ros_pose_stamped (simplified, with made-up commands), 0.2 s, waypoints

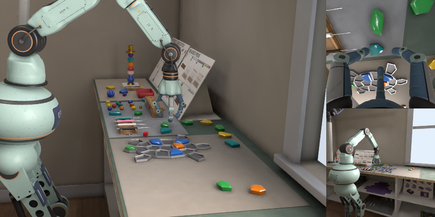R 530 -103 869, -1 -1 -100, 84 -54 0, 59, tips 0 -38 146, 33 19 146, -32 18 146. Base. Camera 277 -1790 1362, 13 96 -26, 99 -13 2
pose: {position: {x: 0.5301, y: -0.1027, z: 0.8693}, orientation: {x: 0.876, y: 0.482, z: -0.004, w: 0.001}}
gripper: {position: 0.0593}
thumb: {thumb_x: 0.0000, thumb_y: -0.0379, thumb_z: 0.1464}
index: {index_x: 0.0327, index_y: 0.0189, index_z: 0.1464}
middle: {middle_x: -0.0324, middle_y: 0.0184, middle_z: 0.1463}
base: {forward: 0.0000, left: 0.0000, turn_left: 0.000}

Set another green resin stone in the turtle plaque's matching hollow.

pose: {position: {x: 0.5240, y: -0.0540, z: 0.8593}, orientation: {x: 0.917, y: 0.400, z: -0.003, w: -0.004}}
gripper: {position: 0.0595}
thumb: {thumb_x: 0.0000, thumb_y: -0.0380, thumb_z: 0.1464}
index: {index_x: 0.0327, index_y: 0.0191, index_z: 0.1464}
middle: {middle_x: -0.0326, middle_y: 0.0184, middle_z: 0.1462}
base: {forward: -0.0002, left: 0.0000, turn_left: 0.000}
